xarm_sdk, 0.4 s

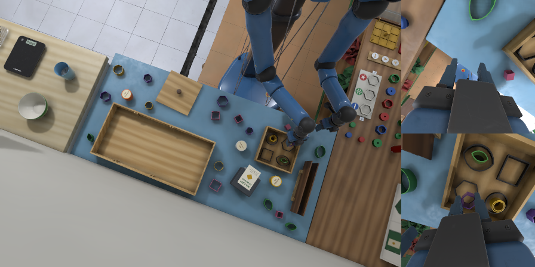R 572 88 80, 25 5 -97, 20 -98 0, 29. L 480 256 87, 10 1 -99, 21 -98 1, 48. Base. Camera 739 -398 1371, -15 -1 -99, -5 100 0
right.set_servo_cartesian([571.6, 88.4, 79.7, 179.8, -14.9, 11.6])
right.set_gripper_position(262)
left.set_servo_cartesian([480.3, 256.4, 86.6, 179.4, -5.8, 12.3])
left.set_gripper_position(434)
base.move(0.0, 0.0, 0.0)

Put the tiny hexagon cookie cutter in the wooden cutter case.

right.set_servo_cartesian([575.5, 95.4, 79.2, 180.1, -14.9, 11.7])
right.set_gripper_position(8)
left.set_servo_cartesian([479.9, 255.8, 87.0, 179.4, -5.8, 12.3])
base.move(0.0, 0.1, 0.0)
